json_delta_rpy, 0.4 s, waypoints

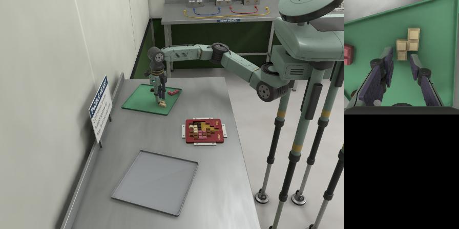R 781 -123 892, 0 0 -100, 51 86 0, 29. Base. Camera 622 1196 1712, 6 -81 -58, -100 -4 -5

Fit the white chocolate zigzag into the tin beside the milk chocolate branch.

{"arm": {"position": {"x": 0.1, "y": 0.4, "z": -13.3}, "rotation": {"roll": 0.0, "pitch": 0.0, "yaw": -0.1}}}
